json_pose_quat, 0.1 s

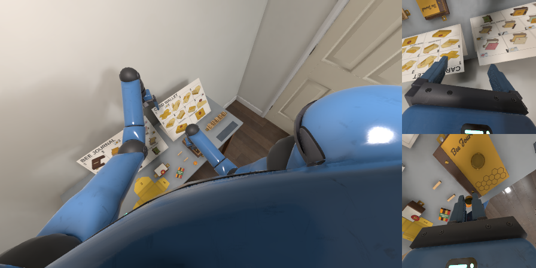R 422 -106 114, 0 0 -100, -10 -99 0, 18. L 642 80 337, 0 0 -100, 0 100 0, 94. Base. Camera 90 -24 951, 43 -17 -89, -37 -93 0
{"right": {"position": [0.422, -0.106, 0.114], "rotation": [0.001, 0.999, -0.050, 0.000], "gripper": 0.018}, "left": {"position": [0.642, 0.080, 0.337], "rotation": [0.000, 0.000, -1.000, 0.000], "gripper": 0.094}, "base": [0.000, 0.000, 0.000]}

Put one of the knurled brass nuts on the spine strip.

{"right": {"position": [0.419, -0.115, 0.110], "rotation": [0.001, 1.000, 0.019, 0.000], "gripper": 0.000}}
